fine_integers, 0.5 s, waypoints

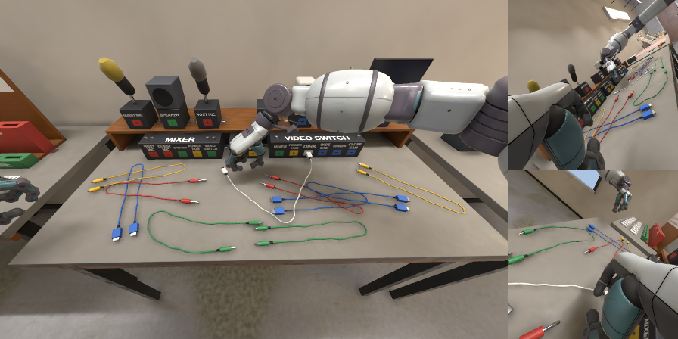R 681 31 52, 0 1 -100, -28 96 1, 15, tips 24 31 133, 26 80 134, 9 54 92. L 488 570 110, 32 -39 -86, -54 67 -50, 14, tips 24 -34 133, 26 -82 136, 8 -54 93. Base. Head 0 45. Camera 247 0 480, 71 0 -71, 0 -100 0
68090,3080,5190,4377,-31073,-120,1548,2428,3137,13311,2604,8004,13443,869,5446,9178,48850,56998,11044,-9555,27095,-7268,1405,2442,-3376,13347,2607,-8202,13556,838,-5439,9279,0,0,0,4,7849

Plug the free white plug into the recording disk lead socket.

69738,6624,5454,5595,-30974,-101,937,2429,3743,13160,2604,7669,13376,868,5443,9094,48859,56970,11064,-9553,27098,-7263,1405,2424,-3375,13368,2558,-8172,13535,836,-5366,9288,5,-4,0,7,7847
